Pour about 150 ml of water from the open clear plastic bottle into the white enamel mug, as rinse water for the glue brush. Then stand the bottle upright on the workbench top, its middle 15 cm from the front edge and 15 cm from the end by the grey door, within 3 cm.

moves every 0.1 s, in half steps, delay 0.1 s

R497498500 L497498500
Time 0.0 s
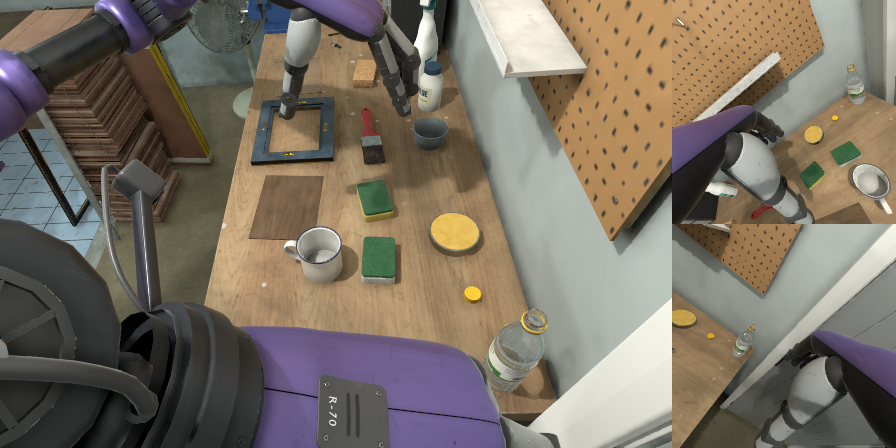C551 R504604268500600500600500499168t526482716i537682718m507683719r478684713l451681680e436564155 L497607401500600500400500501168t526519716i537317718m507317719r478316713l451319680e392593483

hold
Li502500500m501500500r500518502l500504502
Li503500500m502500500r501572489l503539511
Li504500500m503500500r503602448l510593492
Lm503500500r504585407l513604443
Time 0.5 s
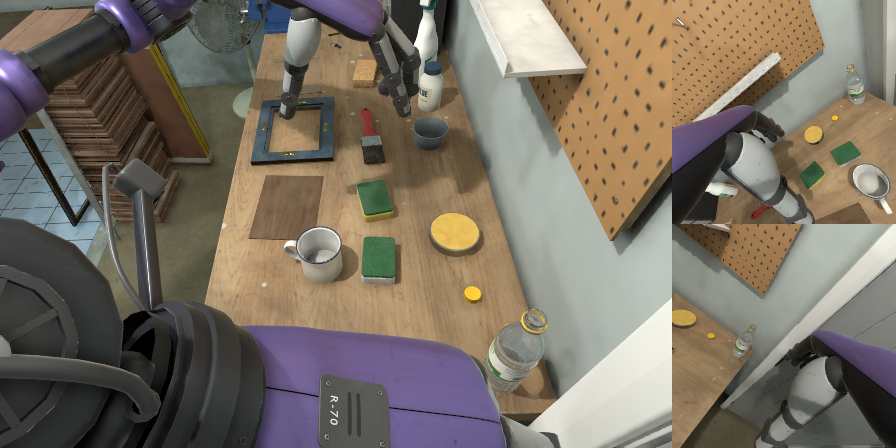C551 R504604268500600500600500499168t526482716i537682718m507683719r478684713l451681680e436564155 L497607401499600500400499501168t526519716i539318718m509317719r478370709l453347690e392593482

L497498500r503537421l508564421
Lr501506460l502516440
Ll500499478
Lt500499500i500502501m500501500r501500497l501499491
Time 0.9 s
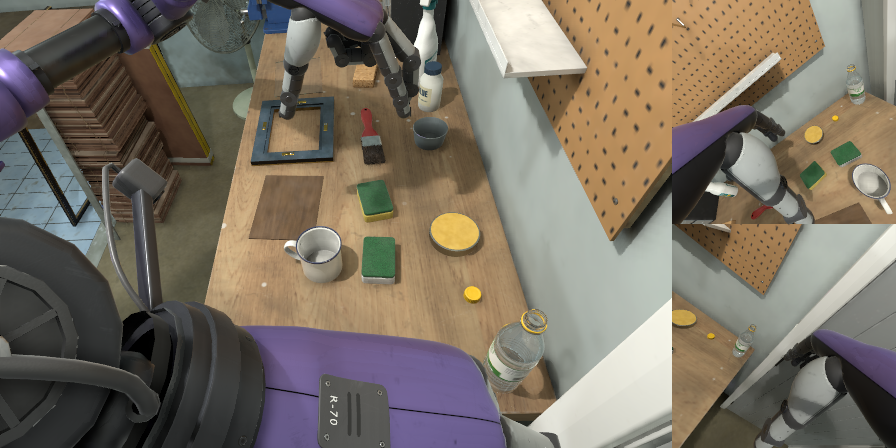C551 R504604268500600500600500499168t526482716i537682718m507683719r478684713l451681680e436564155 L497607401500600501400500501168t526519716i541318718m511317719r482430618l462433609e392593482

L499498493497498500500t500491502i500512501m500509500l501499495
L502496485494494497500t500486502i500515501m500512500
L507496472490490495500t500486501i500511500m500512500
L513496461487484495500t500492500i500510499m500512500
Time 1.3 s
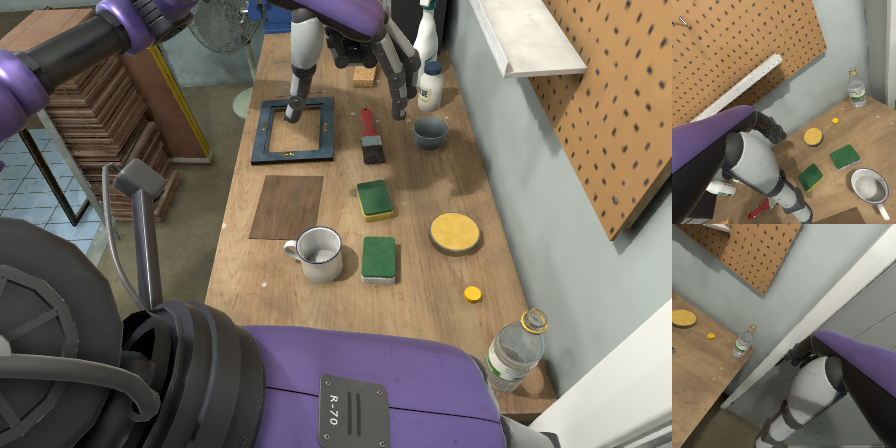C551 R504604268500600500600500499168t526482716i537682718m507683719r478684713l451681680e436564155 L498607399501600498400501498153t526509718i541332720m511327719r483430616l462432605e393593482

L518498445483480494500i500511500m500512500
L522500430481476491500i501511500m500512500
L524504420478474491500t500497498i501512500m500512500
L524508415476476489500t500490500i500504500m500512500
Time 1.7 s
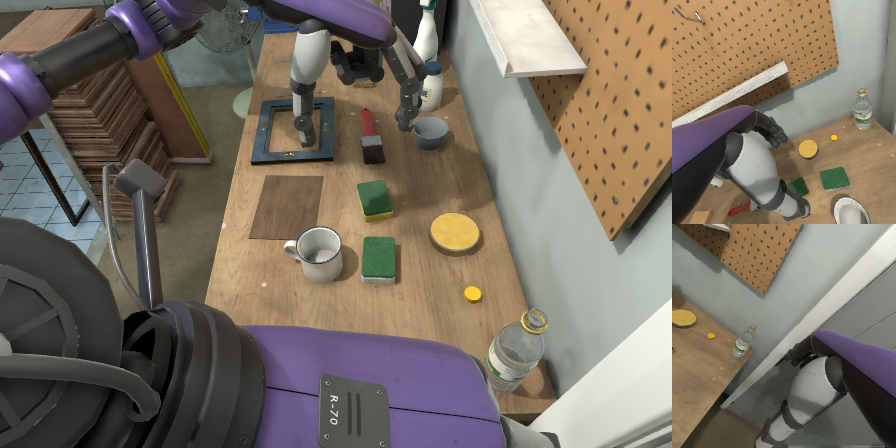C551 R504604268500600500600500499168t526482716i537682718m507683719r478684713l451681680e436564155 L504607383509598482403505478130t526502718i542347720m511344719r483430616l462432605e401597476

L526514413476476486500t500488500i500505500m500505500e548530458
L524518412478474485500t500489500m500504500
L524522412478474485500t500496500i500500499m500501500
L524528412476476486500t500494500i500504500m500506500r500499498l501499498
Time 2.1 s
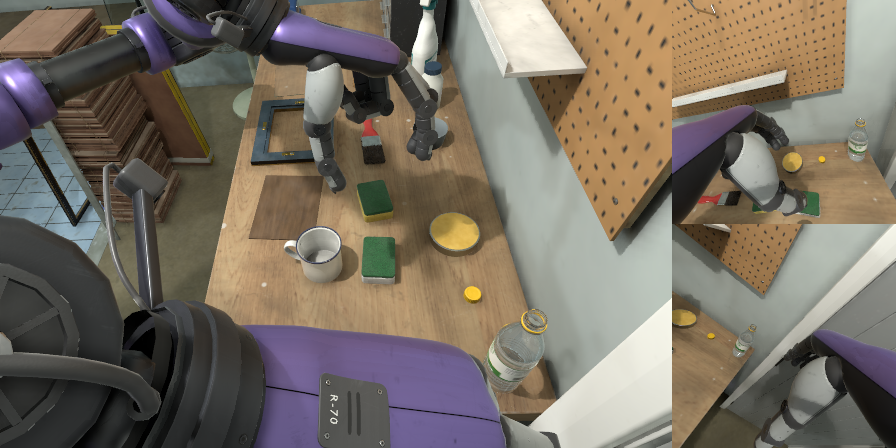C551 R504604268500600500600500499168t526482716i537682718m507683719r478684713l451681680e436564155 L511610363524592469410509457111t526489718i542351719m511352719r483430616l463432605e410603467

L526534416476476486500t500497500i500501500m500501500r500499500l501500500
L526538419478476485500t500496500e546554438
L524544420479476484500t500493500i500503500m500502500r500500499l500500499e543556435
R496498498 L524546423479476484500t500498500i500499500m500499500r499500500l500499500e541564429
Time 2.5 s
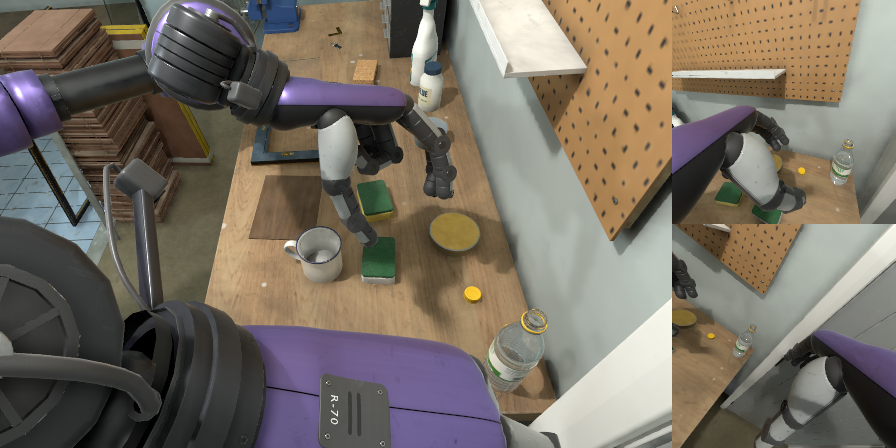C551 R504604268500600500600500499168t526482716i537682718m507683719r478684713l451681680e436564155 L518618345540582460421509439104t527484718i542353719m511354719r483429615l463432604e420613455

L525552427479476484500i500499500l500500501e535570429
L525558433479476484500r500500501l500500501e528572427
L525564439478474482500e522578427
L525566444479474481500e517580427
